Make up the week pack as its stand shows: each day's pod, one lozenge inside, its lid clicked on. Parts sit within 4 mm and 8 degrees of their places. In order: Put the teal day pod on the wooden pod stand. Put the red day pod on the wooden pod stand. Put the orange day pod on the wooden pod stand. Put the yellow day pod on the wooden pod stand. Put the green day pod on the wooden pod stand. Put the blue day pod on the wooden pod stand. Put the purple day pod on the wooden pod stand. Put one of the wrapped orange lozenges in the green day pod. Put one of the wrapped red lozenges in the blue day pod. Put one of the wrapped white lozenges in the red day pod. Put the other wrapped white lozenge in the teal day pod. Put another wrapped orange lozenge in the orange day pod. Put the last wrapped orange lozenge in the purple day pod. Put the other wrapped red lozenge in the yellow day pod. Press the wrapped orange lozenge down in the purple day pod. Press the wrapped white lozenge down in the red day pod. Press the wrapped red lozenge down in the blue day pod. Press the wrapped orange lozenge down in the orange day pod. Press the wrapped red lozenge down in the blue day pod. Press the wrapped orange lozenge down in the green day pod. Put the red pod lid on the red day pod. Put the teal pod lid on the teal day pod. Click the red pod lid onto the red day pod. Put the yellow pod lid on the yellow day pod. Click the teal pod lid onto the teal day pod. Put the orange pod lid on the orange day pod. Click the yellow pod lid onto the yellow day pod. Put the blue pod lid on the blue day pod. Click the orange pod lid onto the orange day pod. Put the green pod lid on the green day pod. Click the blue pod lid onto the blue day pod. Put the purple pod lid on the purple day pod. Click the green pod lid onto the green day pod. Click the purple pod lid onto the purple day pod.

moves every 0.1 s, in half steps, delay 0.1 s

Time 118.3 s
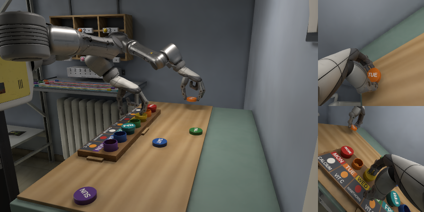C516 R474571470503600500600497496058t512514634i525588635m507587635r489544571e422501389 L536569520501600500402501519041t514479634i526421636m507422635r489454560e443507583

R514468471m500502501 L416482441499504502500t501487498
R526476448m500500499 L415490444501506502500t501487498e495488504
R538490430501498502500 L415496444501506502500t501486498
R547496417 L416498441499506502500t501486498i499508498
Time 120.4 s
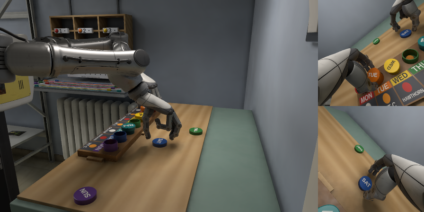C516 R501577426500600499600500499059t512513634i525588636m507589635r489544571e414511366 L488571486500600500404500528041t514480634i526421635m507422635r489454560e445508580

Lt501486498
Lt501486498
Lt501486498
R498500499 L498500499t501486498
R498510499 L499500498t501486498
R498520499t500501500i500499500m500499501 L499502498t501486497
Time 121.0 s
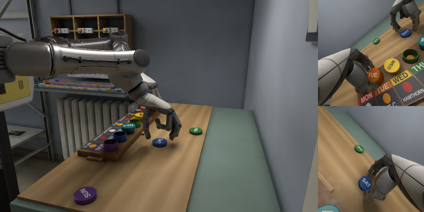C516 R501578426500600499600500499059t512513634i525588636m507589635r489544571e414511366 L488571486500600500404500528041t514480634i526421635m507422635r489454560e445508580

R498522499t501505500i500496500m500495501 L497508497t501486497
R498516499m500495500 L497514497t501489498i499506499m500505499
R498508501t501504500i500495500m500494500 L498512499t500496500i500502500m500502500
R498502501t501504500i500494500m500494500 L498506499t500500501i500499500m500499500
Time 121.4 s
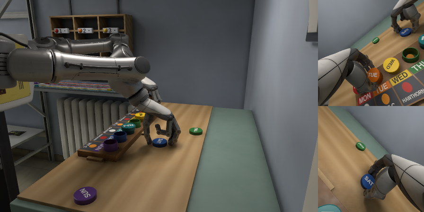C516 R502582426500600499600500499050t513518634i525584636m507583636r489544571e414514366 L488574486500600500404500528042t514480634i526421636m507422635r489454560e445510580

Rt501504500i500494500m500495500 Lt500501500
Rt501504500i500493500m500494500 Li500499500m500499500
Rt500499500i500493500m500499500 L498488501t500501500i500499500m500499500
Ri500492499 L496472499t500502500i500497500m500497500
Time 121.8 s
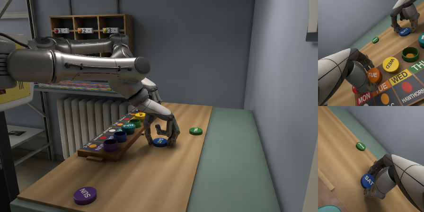C516 R502582426500600500600500499044t513519634i526581636m507579636r489544571e414514366 L488573486500600500404500528045t513482634i526420636m507420635r489454560e445510580

Ri500491499m500500499 L482472503t499506500i500493500m500493500r500501503
Rt500504499i500496499m500497499 L469484507t499504500r500501506
R495488497t501511499i499495499m500495499r500500499 L459494510r500501506
R493474498t501516497i499493498m500493498r500500497 L457498509r500501506
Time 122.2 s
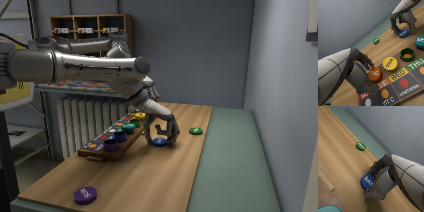C516 R502582426500600499600500499043t513518634i526578636m507577635r489544571e414513366 L483569487500600500404500528057t512486634i526413636m507413635r489455566e443508583

R483458499t501516497 L470508505t500499500r500501505
R464450498t501515497i499491498r500500497 L488520501r500501504
R438448495500502500500t501514498r500500497 L496526499e505512496
R419454493500504500500t501514498r500500497 L496534499i499500500
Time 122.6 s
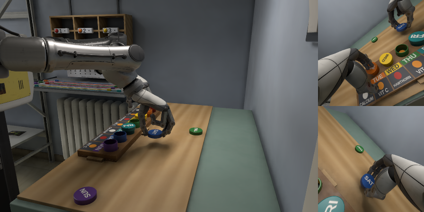C516 R494572425501600499600499499041t514520634i526578636m507577635r489544567e411506361 L479571488502600500404502528055t513486634i526413635m506414634r489456571e443509584

R408472492t501514498r500500497 L496536501501500504500m500498501
R407490494501502502500t501514498r500501497 Lt500501499i500498500m501497501
R419502495t501514498r500501497 L497518503t500501500m501497502
R438506495501502504500t501514498r500501497 L498502501t500501500i500498501
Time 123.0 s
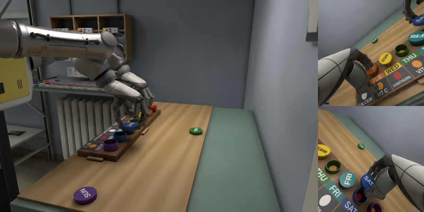C516 R474568424502600500600498497041t514520634i526578636m507576635r489545563e403501352 L479572488504600499404504528057t513486634i526412635m506413634r489456571e442510584

R463510496t501514498 L507484494m501497502
R481514499t501514498r500501498 L519468486502502506500m501497502
R489510499t501514498 L540470472501504504500m500499500
Rt501514498r500502499 L560484457501506502500i500501500m500501500
